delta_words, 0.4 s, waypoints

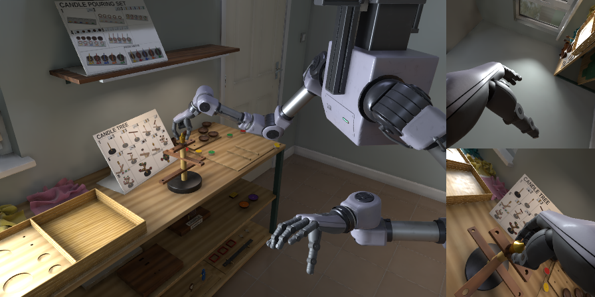R -177 599 1336, 0 100 0, -97 0 23, 23, tips 14 27 124, 22 66 126, 5 65 125, -12 41 57, -27 39 52. L 164 542 552, -53 61 -59, 78 62 -5, 96, tips 15 12 123, 26 -105 124, 5 -106 125, -16 -106 122, -40 -102 103. Base. Camera 851, 1 44 90, 100 -1 0

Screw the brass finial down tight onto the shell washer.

R right 0 tipaway 1 cw 45 close 15t503512497i499493498m500496499r500500499l500501499 L left 1 tipaway 0t500500500i500500500m500500500
